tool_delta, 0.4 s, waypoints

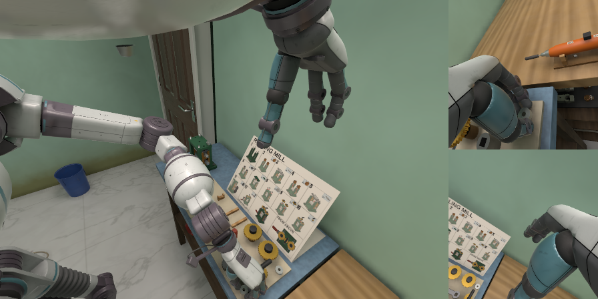R 120 155 302, 0 100 0, 83 0 55, 119, tips 21 -14 152, 30 130 154, 6 130 155. L 55 690 272, 1 100 0, -88 1 47, 17, tips 21 -36 154, 34 -74 154, 9 -73 154. Camera 721, -1 56 83, 100 1 0

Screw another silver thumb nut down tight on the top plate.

R500501500t500500500 L507511461500500499485t501489498i500503499m500504498
